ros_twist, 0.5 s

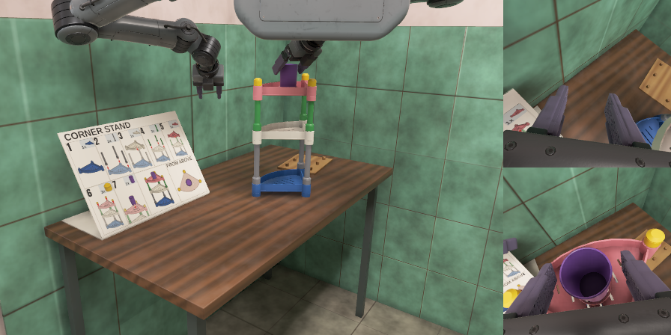R 467 42 1131, 64 44 -63, 56 -83 -1, 86. L 465 298 1047, 73 8 -68, 11 -99 0, 50. Base. Camera -915 75 1245, 95 6 -31, 6 -100 1

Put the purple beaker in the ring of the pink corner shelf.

right_twist: {linear: {x: -0.018, y: -0.104, z: 0.128}, angular: {x: -0.02, y: 0.02, z: -0.01}}
right_gripper: {position: 0.086}
left_twist: {linear: {x: 0.000, y: 0.000, z: 0.000}, angular: {x: 0.00, y: 0.00, z: 0.00}}
left_gripper: {position: 0.050}
cmd_vel: {linear: {x: 0.000, y: 0.000}, angular: {z: 0.000}}
